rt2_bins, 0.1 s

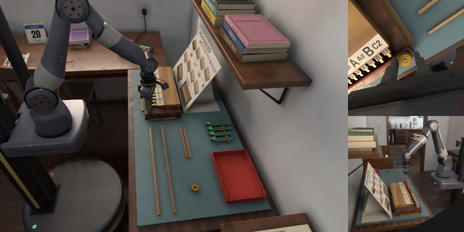R 469 77 98, -1 0 -100, -30 -95 1, 36. Base. Camera 444 -788 830, 12 72 -68, 99 -13 4

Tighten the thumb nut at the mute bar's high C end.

0 128 128 128 128 129 127 196 128 128 128
